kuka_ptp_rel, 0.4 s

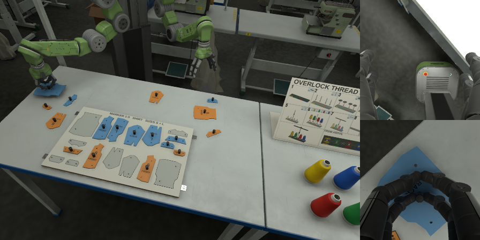R joints 76 -25 82 52 108 142 -54, 103 -587 40, -28 -3 -96, -11 99 0, 0, tips 18 -4 147, 18 8 147, -18 11 147, -18 -13 147. L joints 0 -23 67 83 112 158 -159, 467 194 85, 18 0 -98, 0 -100 0, 126, tips 18 74 147, 18 -74 147, -18 -74 147, -18 74 147. Torso joints 695. Base. Camera 1242 -521 826, -53 40 -75, 54 84 6

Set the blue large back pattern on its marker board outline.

R: PTP_REL {A1 -3.46, A2 -2.25, A3 7.78, A4 -2.69, A5 -4.16, A6 4.68, A7 -6.18}
R: GRIP(0.5)
L: PTP_REL {A1 -0.06, A2 0.01, A3 0.00, A4 -0.01, A5 -0.04, A6 0.01, A7 0.03}
